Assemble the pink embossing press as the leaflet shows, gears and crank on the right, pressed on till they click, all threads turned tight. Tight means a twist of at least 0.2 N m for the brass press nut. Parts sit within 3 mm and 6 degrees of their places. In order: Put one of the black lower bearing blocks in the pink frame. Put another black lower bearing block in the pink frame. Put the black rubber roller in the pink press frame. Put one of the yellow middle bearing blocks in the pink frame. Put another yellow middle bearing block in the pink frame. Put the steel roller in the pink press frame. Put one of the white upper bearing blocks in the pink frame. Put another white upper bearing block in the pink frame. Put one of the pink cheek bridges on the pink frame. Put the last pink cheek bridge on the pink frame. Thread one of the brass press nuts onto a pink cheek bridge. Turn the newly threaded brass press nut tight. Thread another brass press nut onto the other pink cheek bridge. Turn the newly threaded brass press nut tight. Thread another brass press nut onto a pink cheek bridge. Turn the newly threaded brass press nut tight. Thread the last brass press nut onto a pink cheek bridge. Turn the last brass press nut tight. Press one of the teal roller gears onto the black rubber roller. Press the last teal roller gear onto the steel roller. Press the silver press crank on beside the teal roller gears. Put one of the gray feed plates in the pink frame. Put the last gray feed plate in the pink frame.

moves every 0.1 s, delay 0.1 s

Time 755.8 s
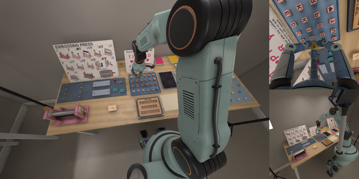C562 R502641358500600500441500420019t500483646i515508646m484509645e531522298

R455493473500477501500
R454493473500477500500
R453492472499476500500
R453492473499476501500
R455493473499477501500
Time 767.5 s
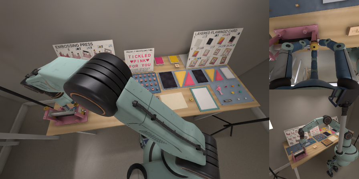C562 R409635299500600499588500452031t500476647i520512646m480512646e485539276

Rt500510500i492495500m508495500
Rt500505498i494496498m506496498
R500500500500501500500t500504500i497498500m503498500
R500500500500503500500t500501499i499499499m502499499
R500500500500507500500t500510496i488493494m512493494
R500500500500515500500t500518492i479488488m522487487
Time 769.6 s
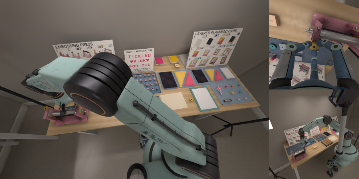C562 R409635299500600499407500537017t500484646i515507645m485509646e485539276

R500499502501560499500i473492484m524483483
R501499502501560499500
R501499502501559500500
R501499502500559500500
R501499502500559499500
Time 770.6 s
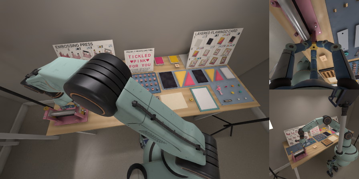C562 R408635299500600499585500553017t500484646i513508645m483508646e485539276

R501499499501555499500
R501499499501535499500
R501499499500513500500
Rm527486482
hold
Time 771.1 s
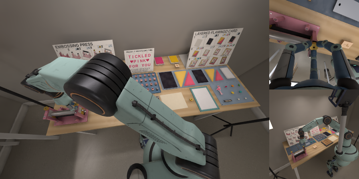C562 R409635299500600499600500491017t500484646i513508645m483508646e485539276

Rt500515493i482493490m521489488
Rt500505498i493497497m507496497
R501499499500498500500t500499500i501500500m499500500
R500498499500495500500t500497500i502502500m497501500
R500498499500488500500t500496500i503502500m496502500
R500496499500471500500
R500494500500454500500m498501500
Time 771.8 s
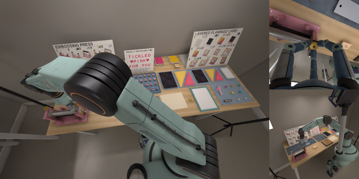C562 R409634299500600499600500505025t500480646i516510646m480510647e485539276

R500495500500447501500t500498500i502501500m500501500
R500497500499445501500t500498500i503501500
R500498500499445500500t500498500
R500499500500446501500i502501501m500501500
R500500500500445501500
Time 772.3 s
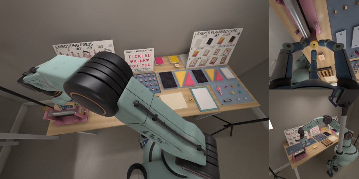C562 R408632299500600499550501587030t500477646i519511646m479511647e486538276

R501500500500445501500
R500500500499444500500t500499500
R500500500499445500500
R500501500500446501500
R500500500500446501500
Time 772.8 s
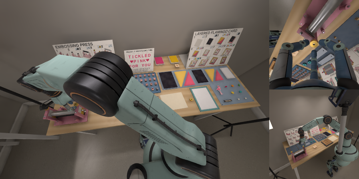C562 R409632299500600499451501587032t500476646i520512647m479512647e486538276

R500499500500445501500
R500500500500444500500
R500500500500446500500
R499500500499446501500
R500500501499445501500
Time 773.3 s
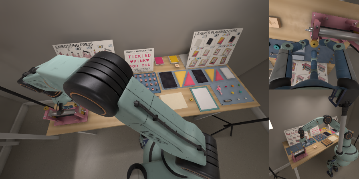C562 R409632299500600499400500502032t500476646i520512647m479512647e486538276

R500500500500445500500
R500500500500445500500
R500500500500445501500
R500501500500445501500
R500500500500444501500
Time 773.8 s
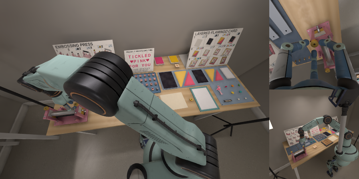C562 R409632299500600499447499415032t500476646i520512647m479512647e486538276

R500501500500445500500
R500502500500446500500
R500504500499446501500
R500505500499445501500
R500505500500445501500
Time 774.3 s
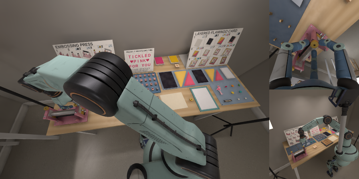C562 R409634299500600499546499411032t500476646i520512647m479512647e485539276

R500504499500449501500
R500503499500468500500
R500501500
hold
hold
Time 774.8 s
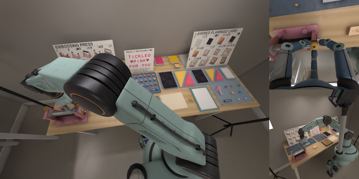C562 R409635299500600499588499452032t500476646i520512647m479512647e485540276

Rt500510501i495497500m505497500
hold
R500500500500503500500t500505500i495497500m505497500
R500500500500508500500i495497500
R501500500500518500500t500510495i490494495m510494495
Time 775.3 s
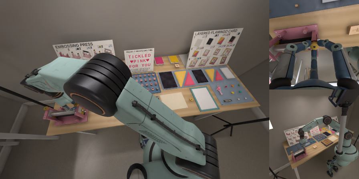C562 R409635299500600499585499447022t500482647i516509647m483510647e485539276

R501500500500529500500t500518492i482490489m519489489
R500500500500542500500t500519491i481490488m519489488
R500500500500552499500t500519491i481490488m520489488
R501499500500556499500t500519490i478487485m522488486
R501499500500557499500t500521489i476486483m524486484
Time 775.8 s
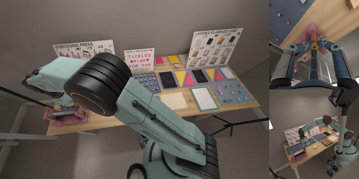C562 R409635299500600499521499402018t500485647i515509647m485509646e485539276

R500499499501557499500t500522488i475485482m525485483
R500499499501557499500
R500499499500557499500
R500499500500557500500
R499499500500558500500
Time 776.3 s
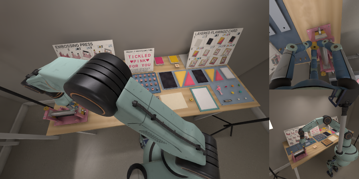C562 R409635299500600499425499434017t500485647i515509647m485508646e485539276

R499499500500558499500
R499499500500556499500
R499499500501557500500
R499499500501558500500
R499499500500558500500
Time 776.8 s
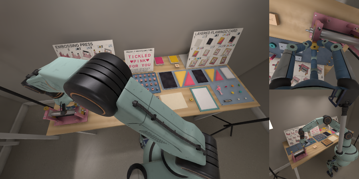C562 R409635299500600499406500535017t500484647i515508647m485508646e485539276

R499499501500557499500
R499499501500557499500
R499499501501557500500i474486482m524487484
R499499501501557500500
R499499502500556500500
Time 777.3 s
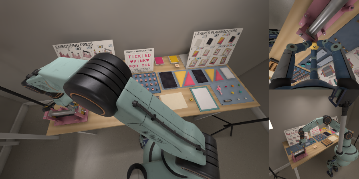C562 R409635299500600499486501599017t500484647i515508646m485508646e485539276

R500499502500557499500
R500499502501558499500
R500499502501557499500
R500499502501557500500
R501499502501556499500
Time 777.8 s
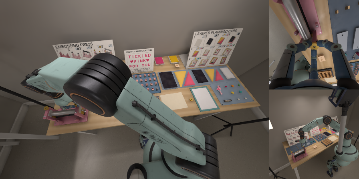C562 R409635299500600499580501560017t500484647i515508646m485508646e485539276

R501499502500557499500
R501499501500554499500
R501498501500533500500
R501499501500512500500
hold
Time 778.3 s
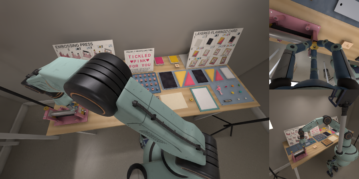C562 R408635299499600499600500492017t500484647i515509646m485508646e485539276

hold
Rt500517491i480488487m519490488
R501498501500498500500t500506498i493496497m507496497
R501498501500495500500t500499500i501500500m499500500
R501497501500489500500t500497500i503501500m498501500
R501495501500472500500t500495499i504502499m497502499
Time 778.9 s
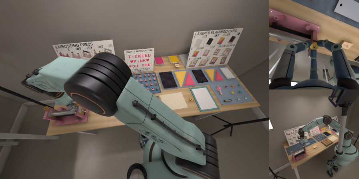C562 R409635299500600499600500497021t500482648i516509647m482508647e485539276

R501494500500455500500t500493499i506503500m496504499
R500495500500446501500i504502500m496504499
R500497500500445501500t500497500m499502500
R500498500500445501500
R500499500500444500500t500501500m501500501
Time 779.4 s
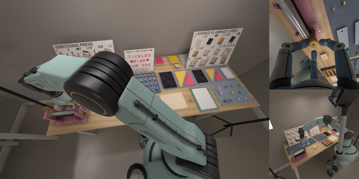C562 R409633299500600499559501581033t500475647i521512646m479512646e486538276

R500500500500445500500
R500500500499445501500
R500500500499445501500
R500500500500446501500
R500500500500445500500
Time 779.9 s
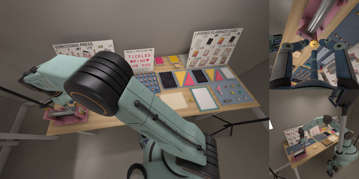C562 R409633299500600499461501592032t500476647i521512646m479512647e486538276

R500500500500444500500
R499500500500445501500
R500500500499445501500
R500500500500445500500
R500500500500445500500
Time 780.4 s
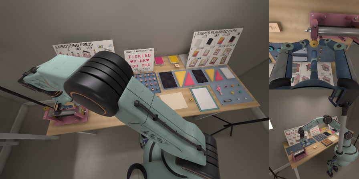C562 R409632299500600499401500512032t500476647i521512646m479512647e486538276

R500500500500446501500
R500500500499446501500
R500500500500444500500
R500500500500445500500
R500500500500445501500
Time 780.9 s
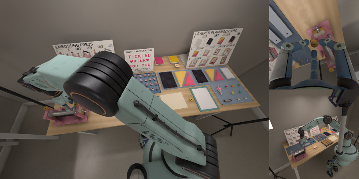C562 R409632299500600499431500428032t500476647i521512646m479512647e485538276

R500501500500445501500
R500501500500445501500
R500502500500445500500
R500503500500445500500
R500505500499445501500
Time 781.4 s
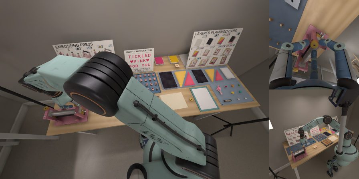C562 R409633299500600499536499407032t500476647i521512646m479512647e485539276

R500505500499446501500
R500505500500449501500
R500503500500468501500
R500501500500488500500
hold
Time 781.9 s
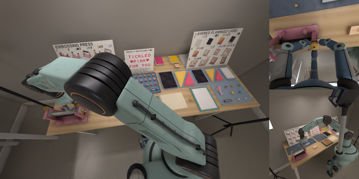C562 R409635299500600499588500452032t500476647i521512646m479512647e485539276

hold
Rt500505500i495498500m505497500
R500500500500501500500i491495500
R500500500500504500500t500505500i494497500m505497500
R500500500500508500500t500505500i496498500m505497500
R500500500500517500500t500505500i500500499m501499499
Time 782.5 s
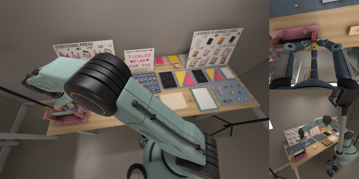C562 R409635299500600499586499448022t500481647i516509647m483510647e485539276

R500500500500529500500t500504498i493497497m507496496
R500500500500542499500t500511494i482491490m516489490
R500500500500552499500t500517490i474486484m524484484
R500500500501556499500t500519489i472485481m526483482
R500499500501557499500
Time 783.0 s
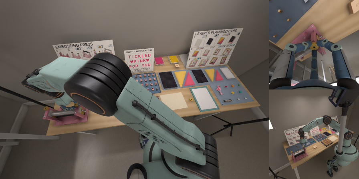C562 R409635299500600499531499405018t500484646i515507646m485510646e485539276

R499499500500557500500i473487482
R499499500500557500500i473488482
R499499500500557499500
R499499501500557499500i472490483
R499499501501557499500
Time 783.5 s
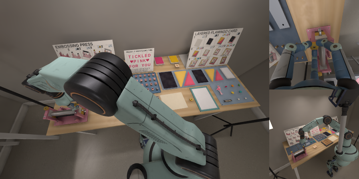C562 R409636299500600499431499427017t500484645i515505646m485510646e485539276

R499499501501557499500
R499499501500557500500i471491482m524482483
R499499501500557500500
R499499502500558499500
R500499502500557499500
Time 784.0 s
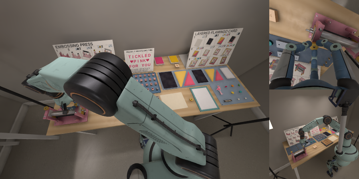C562 R409636299500600499403500525017t500484646i515506646m485509646e485539276

R500499502501557499500
R500499502501557499500
R501499502500557500500
R501499502500557500500i472492483
R501499502500557499500
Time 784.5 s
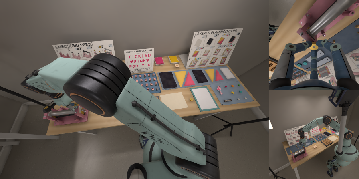C562 R409636299499600499476501597017t500484646i514506646m484508646e485539276

R502499501500557499500
R502499501500557499500
R502499501500558499500
R502498500501556499500m527486482
R502498500501556499500
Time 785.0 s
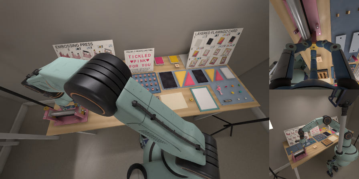C562 R408636299500600499574501568017t500484646i513507646m483507647e485539276

R502499499500558499500
R501499499500553500500
R501498499500534500500
hold
hold
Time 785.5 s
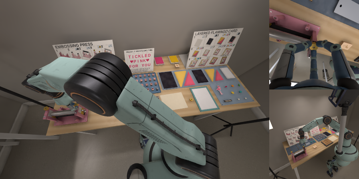C562 R409636299500600499600500491017t500484646i513508646m483508647e485539276

Ri474490483m528487482
Rt500514493i480492489m522490488
Rt500505498i493497497m508496497
R500498499500499500500t500499500i501501500m499500500
R500498499500495500500t500497500i502502500m497501500
R500498499500488500500t500495499i504502499m496502499
R501496499500472500500
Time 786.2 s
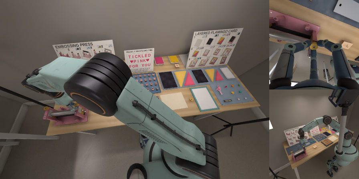C562 R409635299500600499600500499024t500480646i516509646m481509647e485539276

R500494500500455500500t500498500
R500495500500447501500i503502500m499501500
R500497500500445501500t500499501m500501500
R500498500500445500500t500498501i502502501m501501500
R500499500499445500500
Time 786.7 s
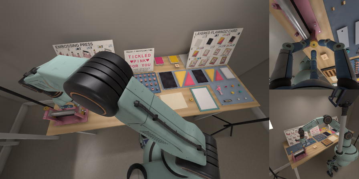C562 R409633299500600500559500580030t500478646i520511646m479511646e485538275

R500500500499445501500
R500500500500445501500
R500500500500445501500
R500500500500446500500
R500500501500446500500
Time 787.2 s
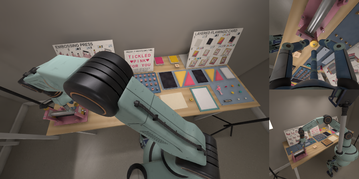C562 R409633299500600500462500592031t500477647i520512647m479511646e486538276

R500500500499446501500
R500501500499446501500
R500502500500445500500
R500504500500445500500
R500505500500445501500
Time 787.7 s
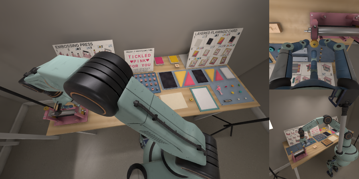C562 R409634299500600499401500515031t500477647i520512647m479511646e485539276

R500505500500445501500
R500505500500449500500
R500503500500469500500
R500501500500489500500
hold
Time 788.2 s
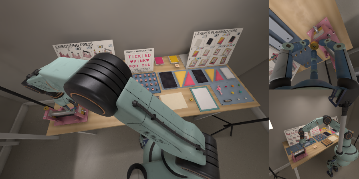C562 R409636299500600499414499448031t500477647i520512647m479511646e485539276

hold
Rt500505500i496497500m505498500
R500500500500501500500m509496500
R500500500500503500500t500505500i496497500m504498500
R500500500500508500500t500505500i498499500m504497500
R500500500500518500500t500501500i498499499m502499499
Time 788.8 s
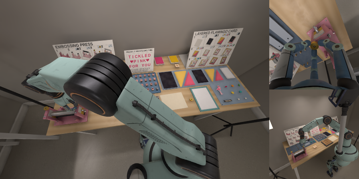C562 R409636299500600499413500451023t500482647i518510647m484510647e485539276

R500500500500529500500t500508496i488494494m512493494
R500500500500541499500t500515492i479489488m520488488
R500500500500550499500t500515492i479489488m520487487
R500499499500554500500t500516491i478488486m521486486
R500499499500555500500t500518490i475487484m523486484
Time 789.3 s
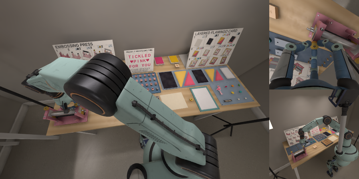C562 R409636299500600499402500519018t500483646i516508646m486508646e485539276

R500499500500555499500t500519489i475486483m525486483
R499499500500555499500
R499499500501555500500
R499499500501552500500
R499499500500532500500
